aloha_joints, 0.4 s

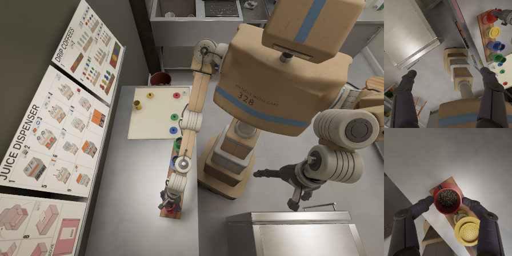R joints 44 -7 -19 42 7 -68 117, 580 -187 162, 34 -8 -94, -24 -97 0, 55, tips 0 -36 146, 0 35 147. L joints 144 6 -121 85 -73 55 -108, 384 144 559, 0 0 -100, 0 -100 0, 126, tips 0 75 146, 0 -74 147. Torso joints 707. Base. Camera 601 -48 1134, -41 -22 -89, -47 88 0
[2.508, 0.108, -2.116, 1.492, -1.274, 0.955, -1.878, 1.00, 0.000, 0.075, 0.146, 0.000, -0.074, 0.147, 0.767, -0.117, -0.333, 0.735, 0.120, -1.193, 2.042, 0.44, 0.000, -0.036, 0.146, 0.000, 0.035, 0.147, 0.707, 0.000, 0.000, 0.000]

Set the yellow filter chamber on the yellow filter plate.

[2.508, 0.108, -2.116, 1.492, -1.274, 0.954, -1.878, 1.00, 0.000, 0.075, 0.146, 0.000, -0.074, 0.147, 0.763, -0.115, -0.334, 0.759, 0.122, -1.211, 2.039, 0.50, 0.000, -0.040, 0.146, 0.000, 0.040, 0.147, 0.707, 0.000, 0.000, 0.000]
